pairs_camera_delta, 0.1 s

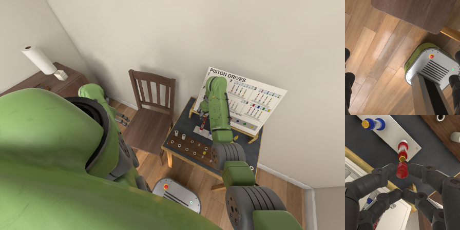R 199 4 785, 0 55 84, -96 24 -16, 10, tips 19 -13 147, 18 13 147, -18 5 145, -18 -8 146. L -338 49 737, 0 55 84, 100 -4 2, 126, tips 18 74 147, 18 -74 147, -18 -74 147, -18 74 147. Base. Camera 828, 0 -55 -84

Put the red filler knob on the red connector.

R: position x=+0 y=+3 z=+2 grip=-10 thumb thumb_x=+0 thumb_y=+5 thumb_z=-2 index index_x=+0 index_y=-6 index_z=-2 middle middle_x=+0 middle_y=-3 middle_z=-1 ring ring_x=+0 ring_y=+4 ring_z=-1 | L: position x=+0 y=+0 z=+0 | base forward=+0 left=+0 turn_left=+0.0
